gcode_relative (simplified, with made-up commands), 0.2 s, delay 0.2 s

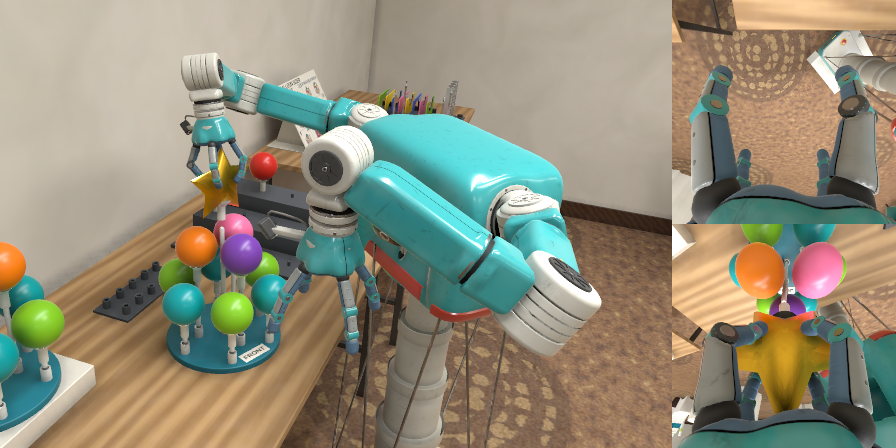R 423 -199 1136, -9 23 -97, -91 37 17, 51, tips 0 -32 123, 33 0 123, 0 32 123, -33 0 123. L 439 331 1153, 0 0 -100, 0 -100 0, 126, tips 0 73 123, 73 0 123, 0 -73 123, -73 0 123. Base. Camera 754 918 1602, -43 -79 -43, -89 44 7

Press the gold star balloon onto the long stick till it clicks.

T1 G91 G1 X-0.4 Y-0.4 Z-9.2 A0.0 B0.0 C0.0 S36.3
